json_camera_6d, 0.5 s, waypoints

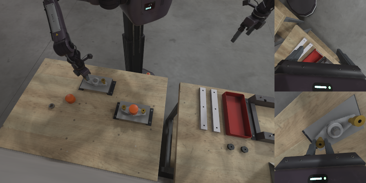R -347 -94 953, -1 45 89, 78 56 -28, 27. L 580 -308 785, -1 46 89, 88 -42 23, 110. Base. Camera 896, 1 -46 -89
{"right": {"position": [-0.347, -0.094, 0.953], "rotation": [0.627, -0.692, 0.357, 0.779, 0.561, -0.279], "gripper": 0.027}, "left": {"position": [0.580, -0.308, 0.785], "rotation": [-0.484, -0.779, 0.398, 0.875, -0.424, 0.234], "gripper": 0.110}, "base": [0.000, 0.000, 0.000]}

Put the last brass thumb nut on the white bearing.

{"right": {"position": [-0.346, -0.096, 0.952], "rotation": [0.915, -0.354, 0.191, 0.402, 0.821, -0.404], "gripper": 0.000}, "left": {"position": [0.580, -0.309, 0.786], "rotation": [-0.484, -0.779, 0.399, 0.875, -0.424, 0.234], "gripper": 0.110}, "base": [0.000, 0.000, 0.000]}
